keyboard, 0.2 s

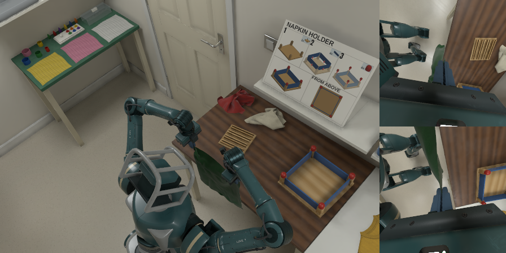R 11 1297 714, 2 100 8, 74 -7 67, 2. L -175 1302 916, 4 100 6, 73 -7 68, 2. Base. Camera 2369, -11 78 61, 99 14 0

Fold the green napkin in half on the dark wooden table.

R> a6 f11 s6 k1 L> a7 f12 s6 k1 x2
